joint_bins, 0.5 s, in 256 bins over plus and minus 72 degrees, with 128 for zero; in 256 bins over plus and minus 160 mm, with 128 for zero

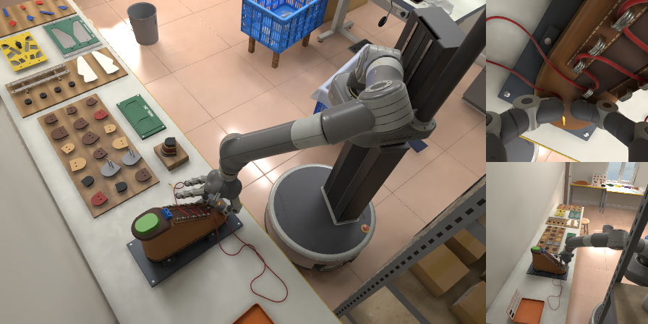R joints -64 62 -56 103 -87 -53 -162, 625 238 79, 22 10 -97, 81 -58 13, 5, tips 0 -15 158, 30 125 157, 0 13 160, -30 125 157. Torso joints 866. Base. Camera 701 771 1128, -16 -55 -82, -98 21 5

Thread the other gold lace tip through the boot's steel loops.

128 129 128 127 128 128 128 0 128 131 128 128 128 128 128 124 128 128 128 128 128 128 128 128
